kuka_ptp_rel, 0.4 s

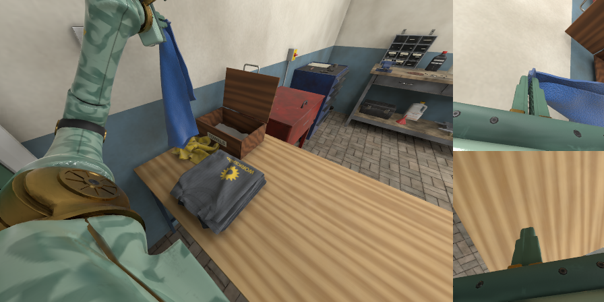R joints 63 73 -66 142 96 -103 10, 358 -274 975, 26 2 -96, 96 -1 26, 0. L joints 40 75 20 119 65 -106 -6, 431 588 1395, 78 62 -9, 8 -25 -96, 4. Torso joints 344. Base. Head 42 40. Camera 127 57 1391, 57 51 -64, 67 -74 0

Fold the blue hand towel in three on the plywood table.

L: GRIP(2.6)
